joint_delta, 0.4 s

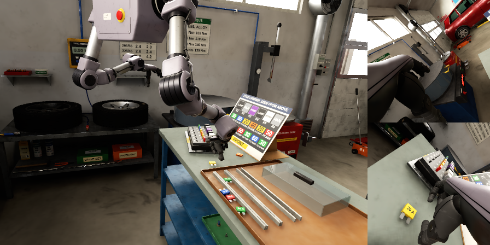R joints -33 23 103 56 -38 -71, 254 -317 33, 18 -8 -98, 63 77 6, 25, tips 16 18 108, 23 74 110, 5 44 74, -11 40 66, -27 38 60. L joints -25 5 135 0 -45 -2, 407 288 310, 47 8 -88, -88 10 -46, 96, tips 15 12 123, 26 -105 124, 5 -106 125, -16 -106 122, -40 -102 103. Torso joints 714. Base. Camera -648 -828 508, 74 60 -29, 64 -76 5

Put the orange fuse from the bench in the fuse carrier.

R644557415656386276499t500501500i500500500m500500500r500500499l500500499 L500501500500500501500 B500500500
